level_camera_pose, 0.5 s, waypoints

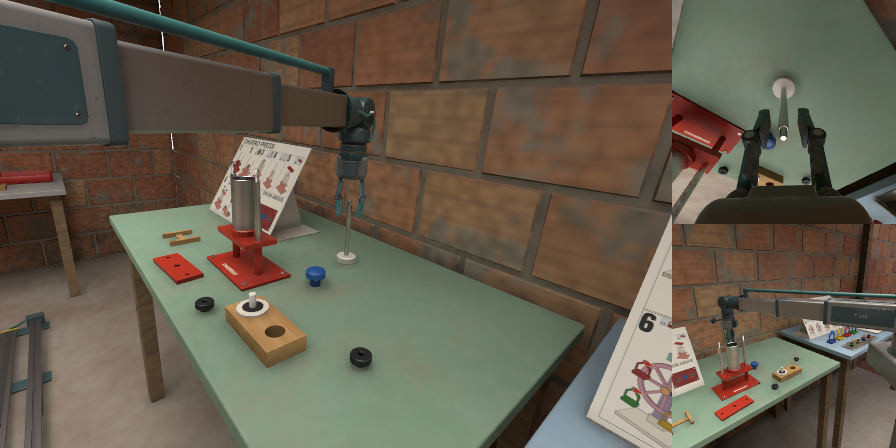R 45 216 797, 0 100 1, 99 0 -16, 36. Base. Camera 353, 2 30 95, 100 -5 0
R511554449500600501599500484036 B500500500

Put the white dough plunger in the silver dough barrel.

R511556449500600501599500484000
